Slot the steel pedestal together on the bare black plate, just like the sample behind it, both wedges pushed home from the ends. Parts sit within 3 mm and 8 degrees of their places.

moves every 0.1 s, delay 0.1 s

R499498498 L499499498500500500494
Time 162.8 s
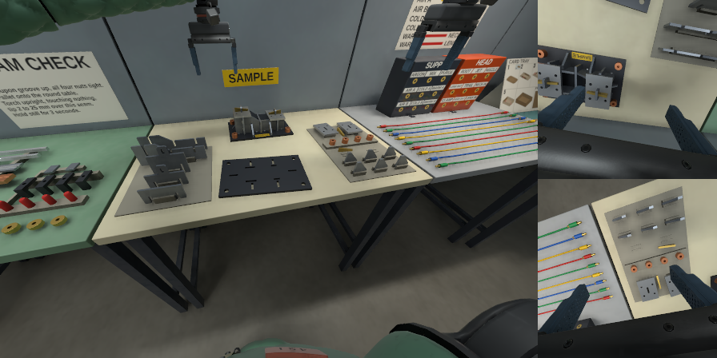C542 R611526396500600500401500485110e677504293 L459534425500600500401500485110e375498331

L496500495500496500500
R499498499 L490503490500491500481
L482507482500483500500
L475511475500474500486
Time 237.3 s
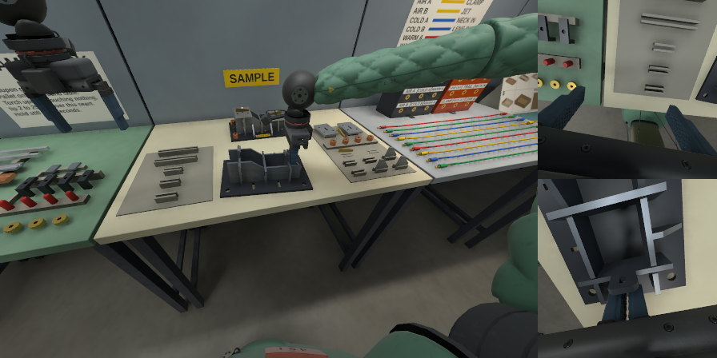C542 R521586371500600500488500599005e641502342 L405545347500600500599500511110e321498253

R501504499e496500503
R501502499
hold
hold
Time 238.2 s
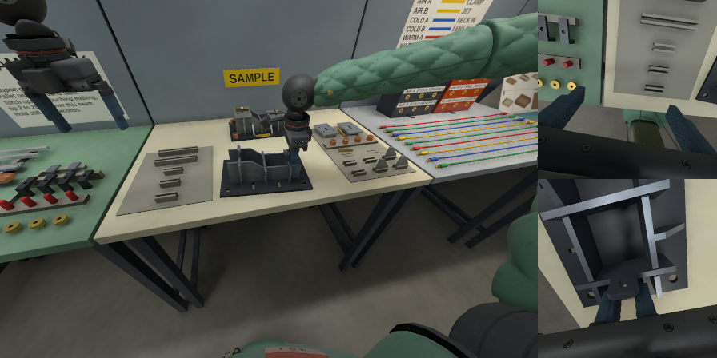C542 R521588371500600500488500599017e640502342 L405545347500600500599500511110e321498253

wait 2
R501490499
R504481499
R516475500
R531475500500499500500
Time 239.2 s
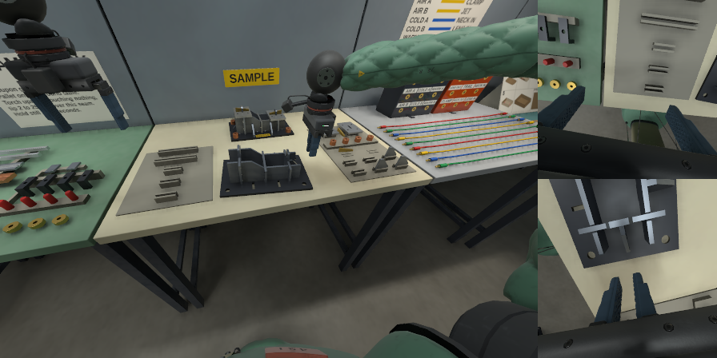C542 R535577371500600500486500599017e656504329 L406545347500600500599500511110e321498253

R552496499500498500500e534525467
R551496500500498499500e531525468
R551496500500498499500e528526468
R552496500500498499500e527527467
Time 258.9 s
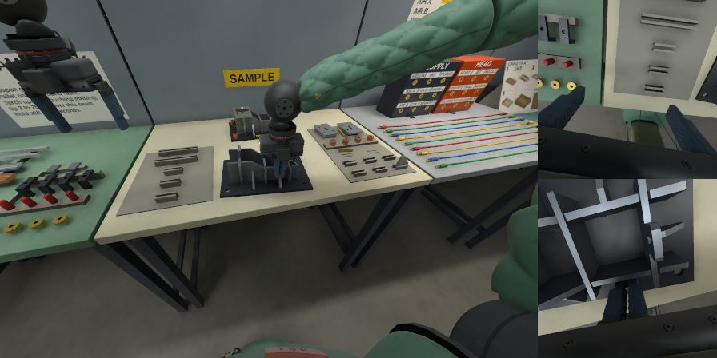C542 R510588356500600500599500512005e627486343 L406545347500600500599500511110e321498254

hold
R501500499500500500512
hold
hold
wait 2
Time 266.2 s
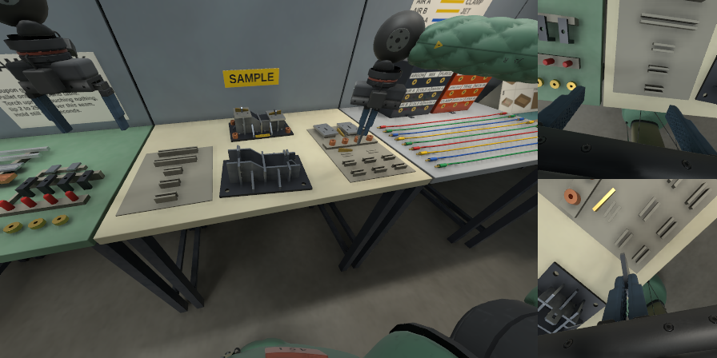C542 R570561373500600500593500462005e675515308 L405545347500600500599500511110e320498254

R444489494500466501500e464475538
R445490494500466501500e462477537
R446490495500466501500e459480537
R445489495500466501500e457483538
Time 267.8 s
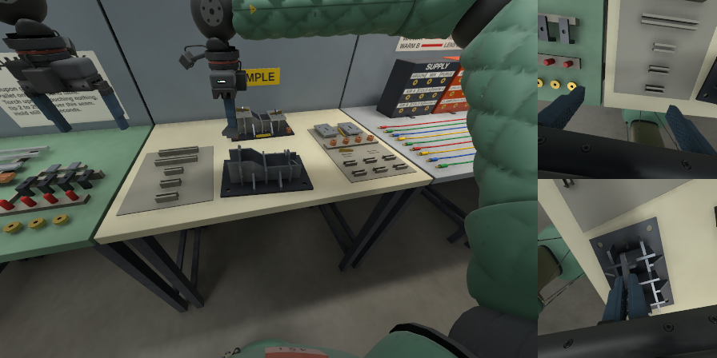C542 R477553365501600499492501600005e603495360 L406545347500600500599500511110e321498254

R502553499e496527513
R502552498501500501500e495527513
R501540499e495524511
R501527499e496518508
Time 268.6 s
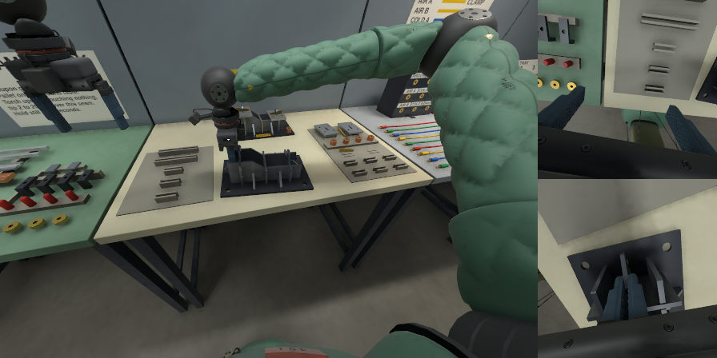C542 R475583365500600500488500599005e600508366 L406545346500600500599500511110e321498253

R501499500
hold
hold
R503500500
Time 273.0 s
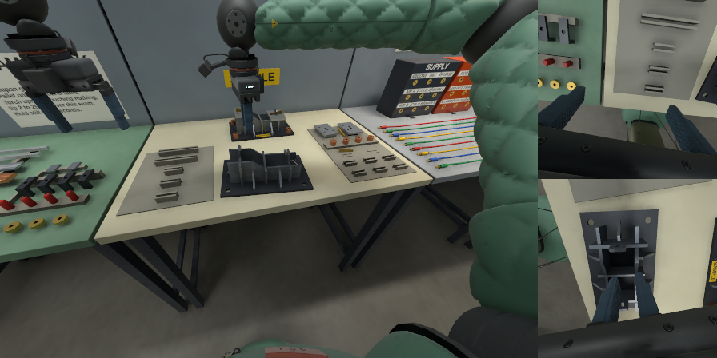C542 R490555372500600500465500594021e613501359 L406545347500600500599500511110e321498254

R547506523501477499505
R548506523500476499500e535523489
R548506522500476500500e534520486
R548507522500476500500
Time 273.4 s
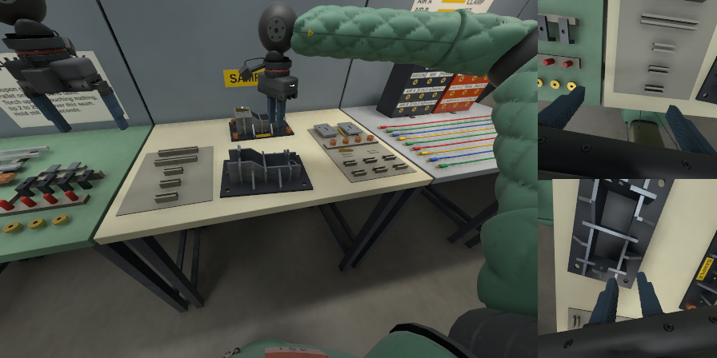C542 R507558381500600500438500579026e630511353 L406545347500600500599500511110e321498253

R549507523500476500504
R548506523500477500500
R547506523501477499500e527517484
R547506523501477499500e524515484
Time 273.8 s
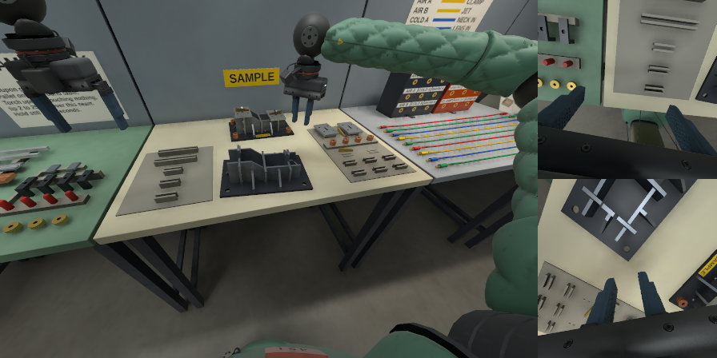C542 R530561392500600499413500549030e645520346 L405545347500600500599500511110e321498253

R548506523500477500504e523516484
R548507523500477500500e521517485
R547507522500477500500e518515486
R546513521500477499500e516515487
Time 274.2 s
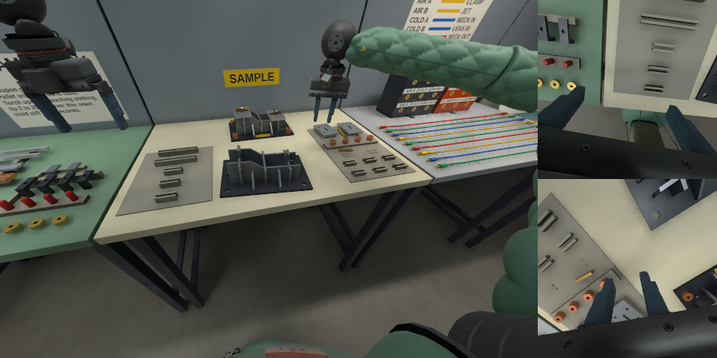C542 R550565402500600500401500517034e656526338 L405545347500600500599500511110e320498253

R542519520501479499500e514516489
R529530514501485500500e510517493
R517539508500491500503e506517497
R507536502
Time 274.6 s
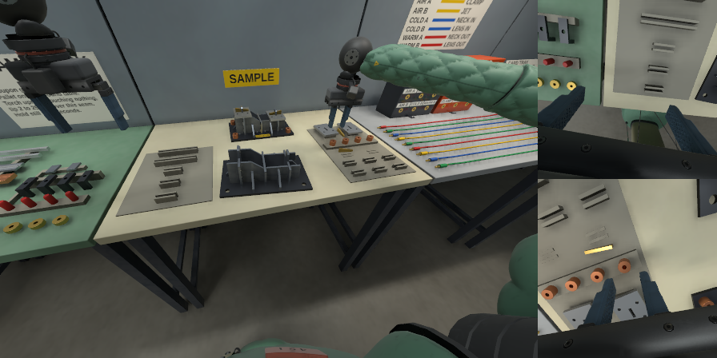C542 R565576410500600500400500490034e663533331 L405545347500600500599500511110e320498253

R501525500
R499511499501500500500
hold
R500499499
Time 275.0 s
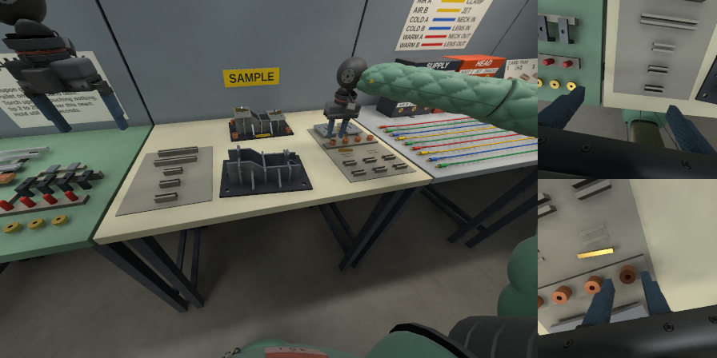C542 R566585410500600500401500488037e664537331 L405545347500600500599500511110e320498253

R500499499
hold
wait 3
R499498499
hold
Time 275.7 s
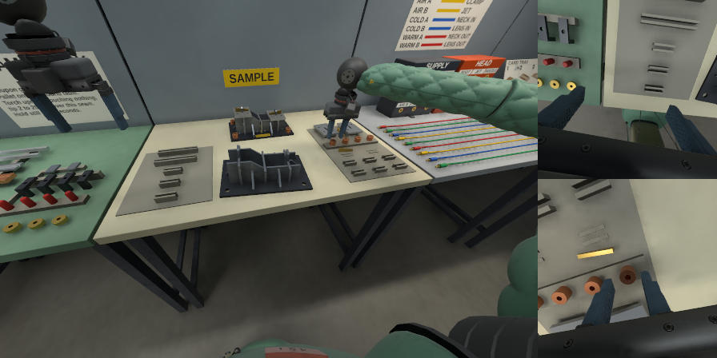C542 R566585410500600500401500488037e664537331 L405545347500600500599500511110e320498253

hold
hold
R500505499
R500512499
R501516499
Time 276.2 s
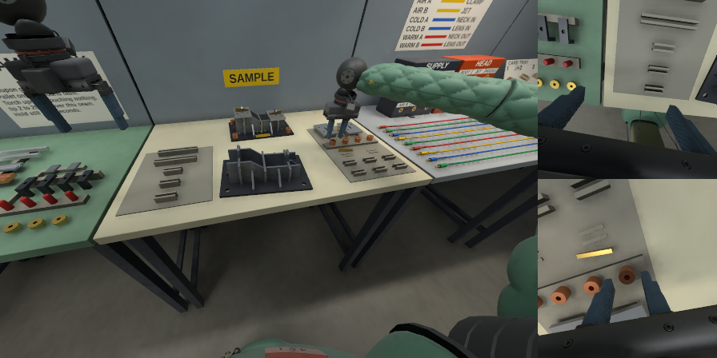C542 R566585410500600500401500488037e664537331 L405545347500600500599500511110e320498253

R501514499
R500508499
hold
hold
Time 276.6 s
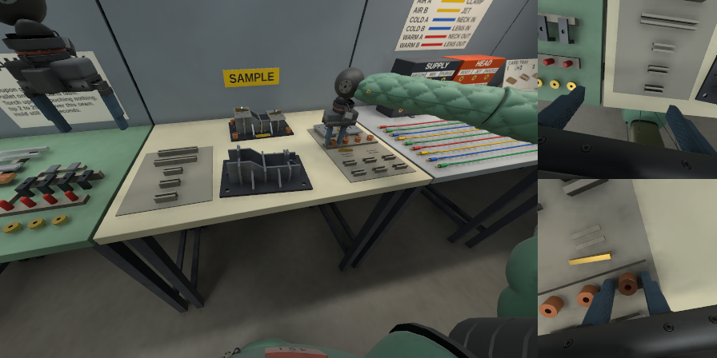C542 R566592410500600500401500488037e665540331 L405545347500600500599500511110e320498253

R500498499500500500463
hold
hold
hold
hold
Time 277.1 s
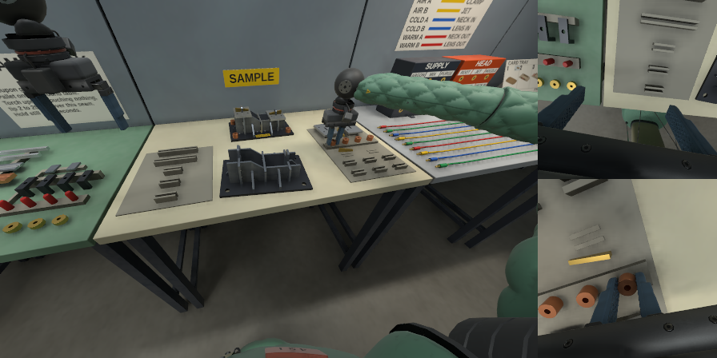C542 R566592410500600500401500488023e665540331 L405545347500600500599500511110e320498253

hold
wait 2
R500488499
R500476498
R497462497e494487505
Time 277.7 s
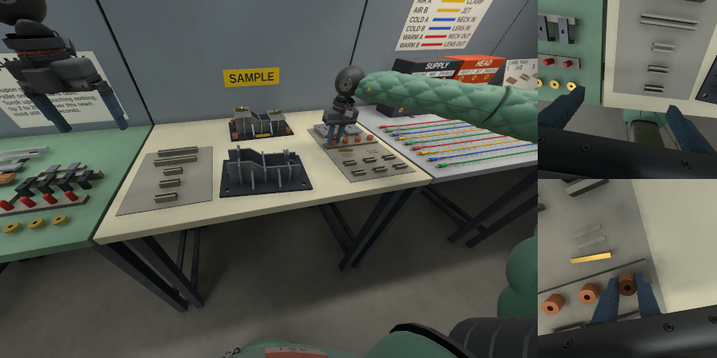C542 R566589410500600500401500488023e665539331 L405545347500600500599500511110e320498253

R491454494e491482507
R478459485e487482511
R465472476
R456482470
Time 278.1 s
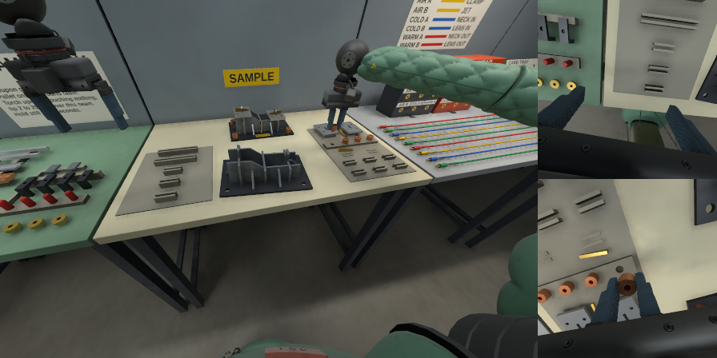C542 R560573406500600500401500488023e663533332 L405545347500600500599500511110e320498253

R454490469
R453494468e477490521
R453494468e475490522
R454493467e473489522
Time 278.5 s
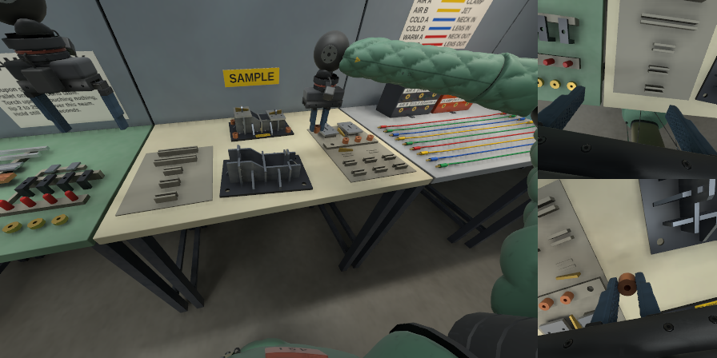C542 R540569393500600500401501488023e655528339 L405545347500600500599500511110e321498253

R455494468e472490522
R454494468e467490524
R453494468e464491525
R454494469e463490524
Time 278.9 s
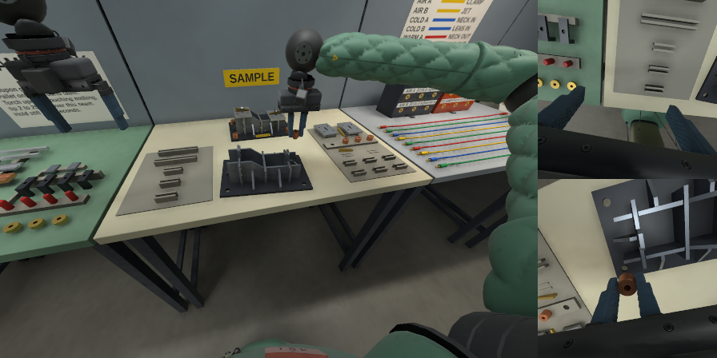C542 R520567380501600500401501488023e644523348 L405545347500600500599500511110e321498253

R455494469e462488522
R455494468e459488522
R455494468e457489521
R455493468e455489520
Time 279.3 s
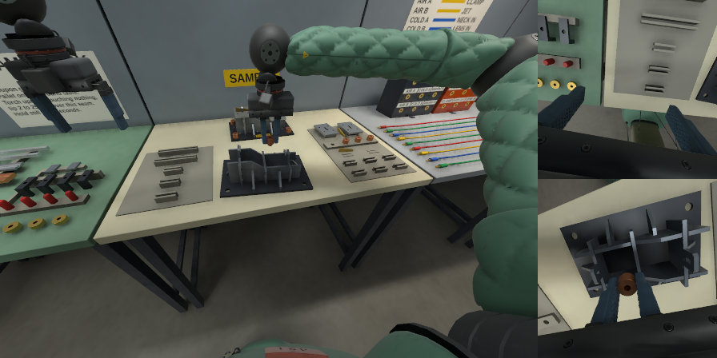C542 R503566368501600500401501488023e628517357 L405545347500600500599500511110e321498253

R455494469e453490519
R456497469e451491518
R456502469e450494517
R464516474e457502515
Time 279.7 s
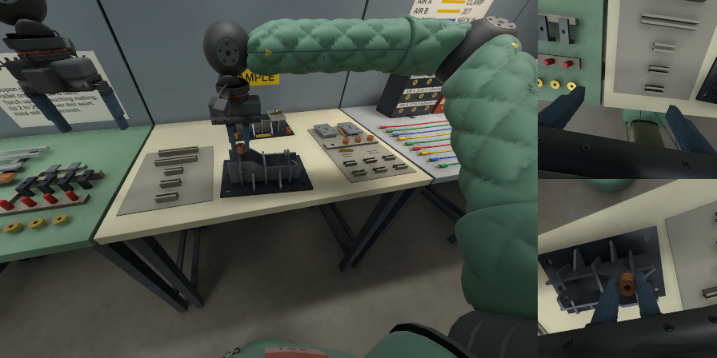C542 R484564355501600500401501488023e609511364 L406545347500600500599500511110e321498253

R474531481e467513514
R487544489e479522512
R497548496
R502539499
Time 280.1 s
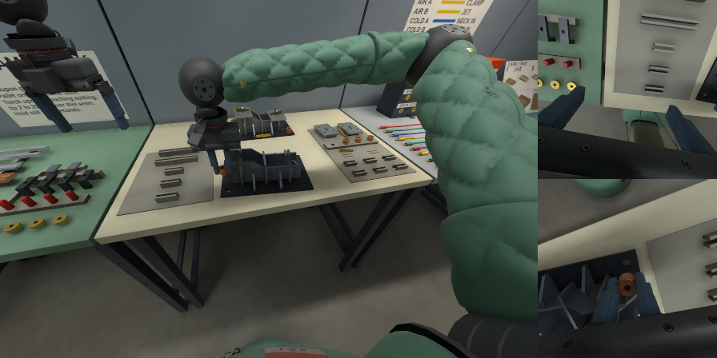C542 R472579347501600500401501488023e595513370 L406545347500600500599500511110e322498254

R501527499
R501513499
R501503499
hold
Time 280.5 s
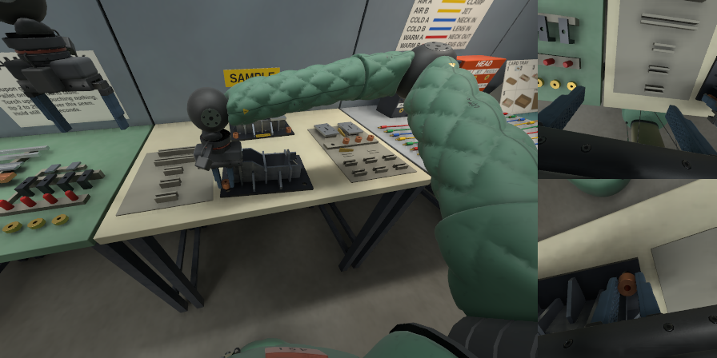C542 R472589347500600500401500488023e594521372 L406545346500600500599500511110e321498253

hold
hold
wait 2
R502498500
hold
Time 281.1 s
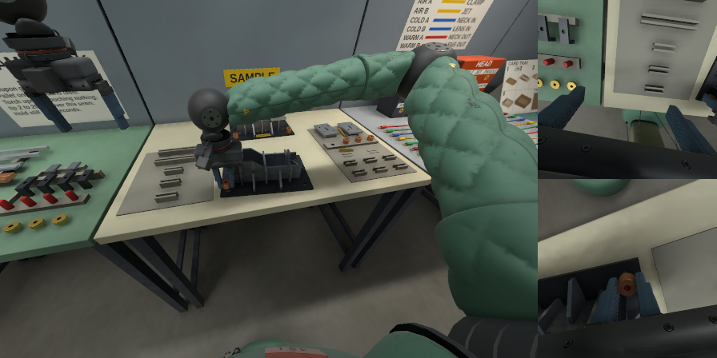C542 R472589347500600500401500488023e594521372 L406545347500600500599500511110e321498253

hold
R501499499
hold
R501502499
R501507499
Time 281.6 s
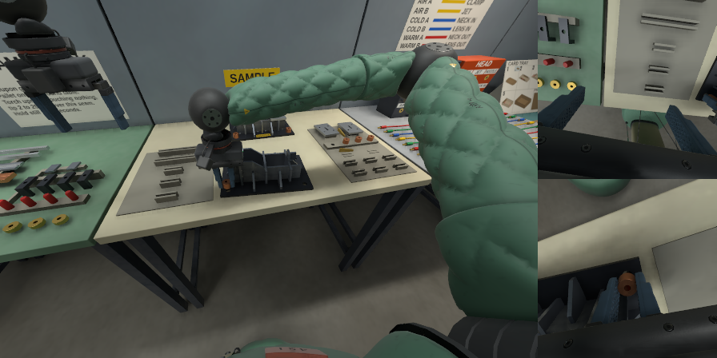C542 R472589347500600500401500488023e595521372 L406545347500600500599500511110e321498253

R501510499
R501509499
R501505499
hold
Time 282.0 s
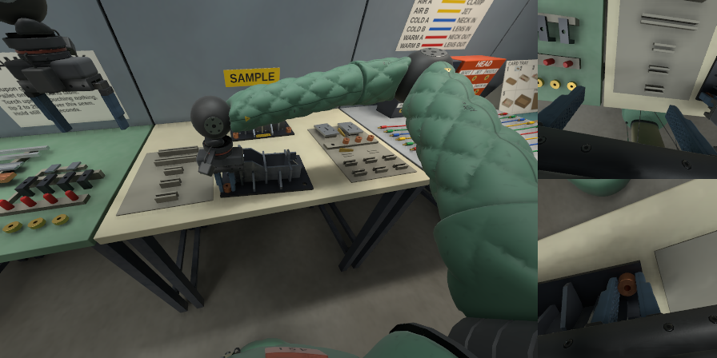C542 R472594347500600500401500488023e594524372 L406545347500600500599500511110e321498253

hold
R501501499500500500512
hold
hold
hold
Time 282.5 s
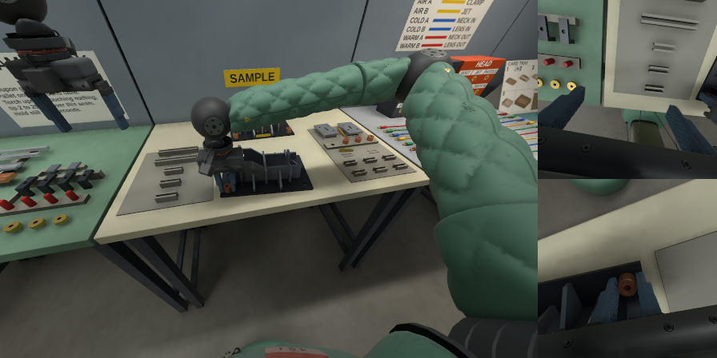C542 R472594347500600500401500488025e594524373 L406545347500600500599500511110e321498254

hold
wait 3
R501489499
R501477499e499487497
R501462500
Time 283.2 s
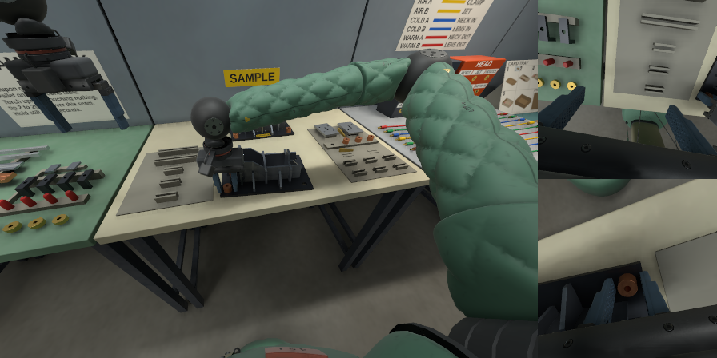C542 R472593347500600500401500488035e594524372 L406545347500600500599500511110e321498253

R502451500
R506447503
R514450507e515481490
R528463515e529490488
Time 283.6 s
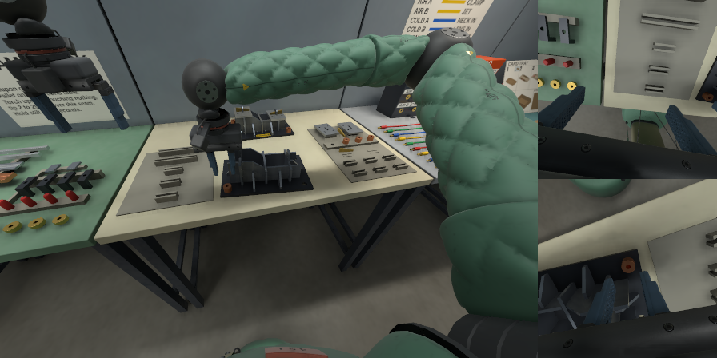C542 R473575348500600500401500488035e597514369 L406545347500600500599500511110e321498253

R540478523e540502487
R547489527e546510486
R547495527e544512485
R547497527e542514484
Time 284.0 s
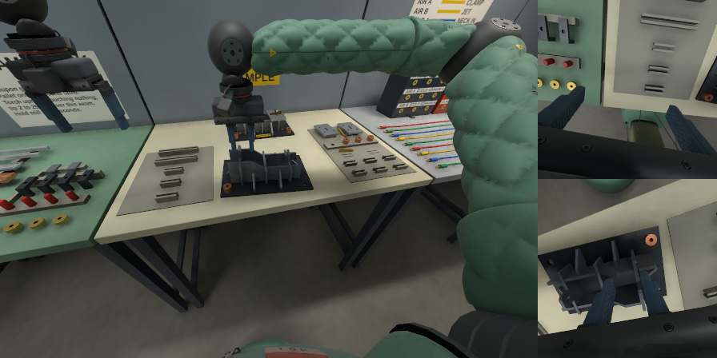C542 R488564357500600500401500488035e614512363 L406545347500600500599500511110e321498254

R547497528e542513482
R548496528
R548497528
R549497528
